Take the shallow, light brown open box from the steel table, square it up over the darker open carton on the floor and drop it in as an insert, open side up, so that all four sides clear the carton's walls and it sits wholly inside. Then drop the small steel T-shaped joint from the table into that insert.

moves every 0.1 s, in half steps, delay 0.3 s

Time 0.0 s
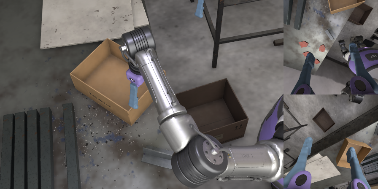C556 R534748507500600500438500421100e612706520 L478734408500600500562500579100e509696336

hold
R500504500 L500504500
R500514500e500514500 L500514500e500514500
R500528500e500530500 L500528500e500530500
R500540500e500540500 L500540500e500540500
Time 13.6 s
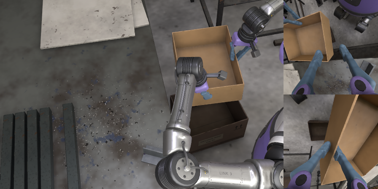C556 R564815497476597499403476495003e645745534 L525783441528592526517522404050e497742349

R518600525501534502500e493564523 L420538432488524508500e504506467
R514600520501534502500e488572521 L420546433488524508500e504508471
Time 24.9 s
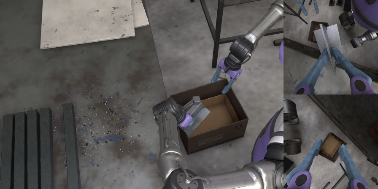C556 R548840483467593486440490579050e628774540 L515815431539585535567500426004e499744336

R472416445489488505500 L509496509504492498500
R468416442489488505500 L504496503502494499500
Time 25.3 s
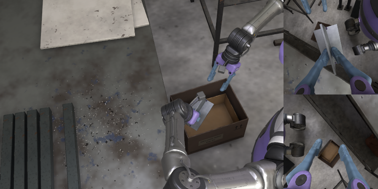C556 R542820471465590475432494573050e622767537 L519814436536582543577500436004e500742336

R458442429488486503500e446478465
R459480431490490502500e446490465
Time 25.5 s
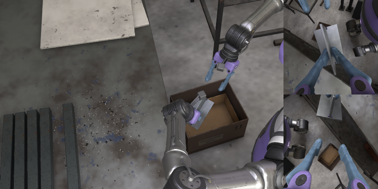C556 R538810465465588469429496570050e618764535 L520814436535582545579500438004e501741336

R461516441495494503500e449512471
R470534459e462520480
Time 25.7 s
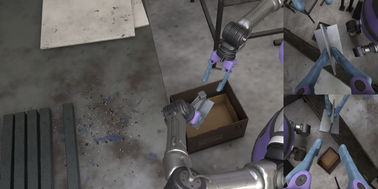C556 R534802458465587464425498566050e612762531 L520814436535582545579500439004e501741336

R481536474e476516487
R486534480498500501500e482514491
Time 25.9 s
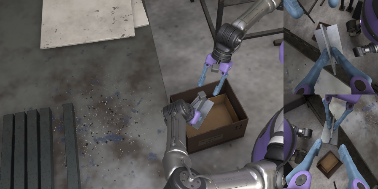C556 R530799450466585459422500563050e606760527 L520814436535582545579500438004e501741336

R489528485 L500496500
R494518492
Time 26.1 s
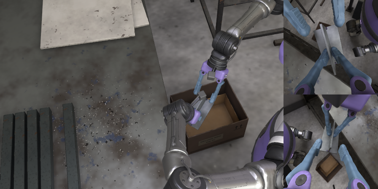C556 R526803445467584458422500562050e601762524 L519814436535582545579500438004e501741336

hold
hold
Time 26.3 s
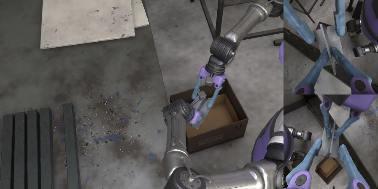C556 R524807442467584458422500562050e599764523 L520814436535582545579500438004e501741336

hold
hold
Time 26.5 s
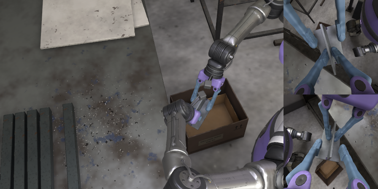C556 R524809441467584457421500562050e598765522 L520814436535582545579500438004e501741336

R500498500501500502460
R500498500501500502460
R500500500500500500460
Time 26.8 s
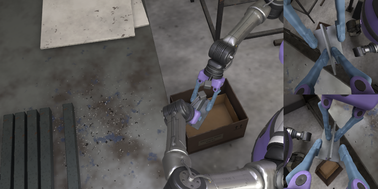C556 R524809441467584457422500562050e598765522 L520814436535582545579500438004e501741336

hold
R502500499500500500469
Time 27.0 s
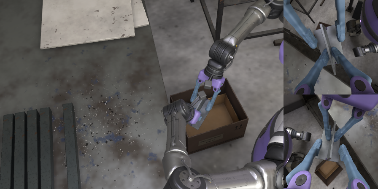C556 R524809441466584458422499562050e598765523 L520814436535582545579500438004e501741336

hold
hold
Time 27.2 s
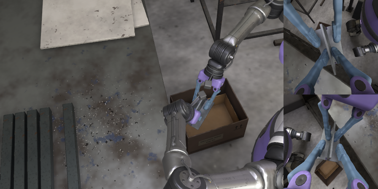C556 R524809441466584458422500562018e598765523 L520814436535582545579500438004e501741336

R500500500
hold
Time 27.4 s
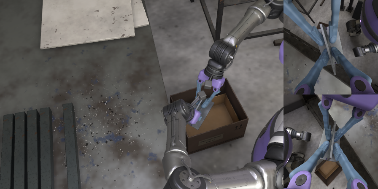C556 R524809441466584458422500562010e598765523 L520814436535582545579500438004e501741336

hold
L500500500500500500540
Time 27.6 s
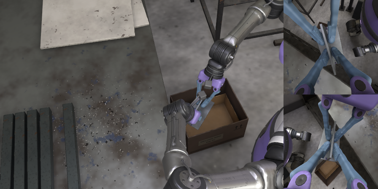C556 R524809441466584458422499562004e598765523 L520814436535582545579500438004e501741336

L500500500500500500540
L500498500500500500540
L500498500500500500540
hold
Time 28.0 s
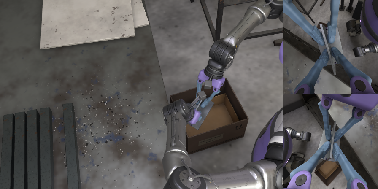C556 R524809441466584458422500562004e598765523 L520814436535582545579500438004e501741336

hold
R507500510 L496498491
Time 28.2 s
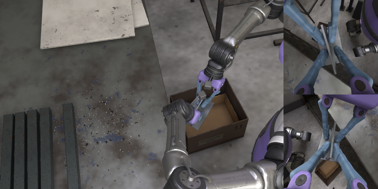C556 R524809441466584458422500562004e598765522 L519814436535582545579500438032e501741336

R520508524 L485490478
R531522543498504501500 L472478464
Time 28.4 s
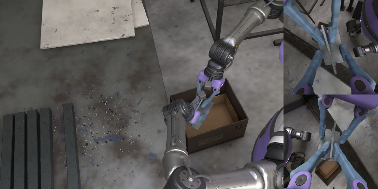C556 R524809441466584458422500562004e598765522 L519814436535582545579500438049e501741336

R538540557498512501500 L459470451
R541558565500518500500 L453466442
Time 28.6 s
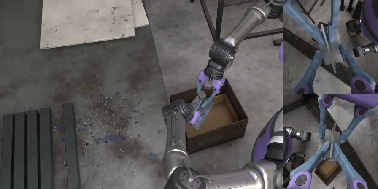C556 R524810442466584458422499562004e598765523 L519814435535582545579500438049e501741335

R539566564500522500500 L452466441
R533572562498524501500 L461472450
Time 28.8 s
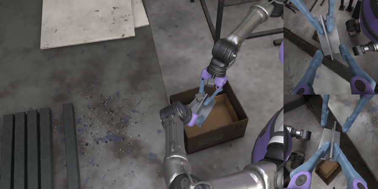C556 R527812446465584458422499563004e603767527 L516812432535582545579500438049e502743330

R528576560498524501500 L472480464
R527580558500524500500e550532523 L484488479
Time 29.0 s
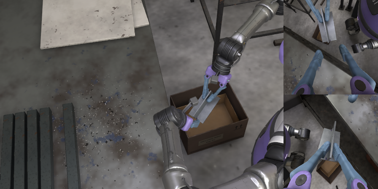C556 R532819454462584461427499568004e610769532 L511808425535582545579500438049e503746323

R524582555500526500500e543534517 L491496491
R523582553500526500500e542540514 Le500498500
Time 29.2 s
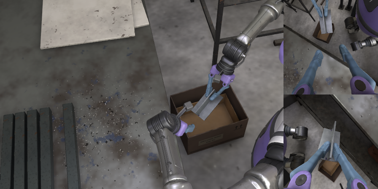C556 R536827461458583464434499575004e617773536 L506805419535582545579500438049e505750317

R523584553498524501500e540544510
R523584553498524501500
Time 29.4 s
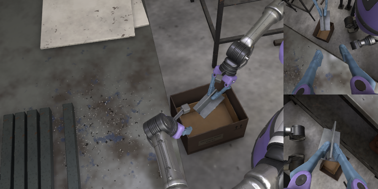C556 R539836467455583468441499581004e622777538 L504803417535582545579500438049e506751315

R521582554500524500500
R521582554500526500500
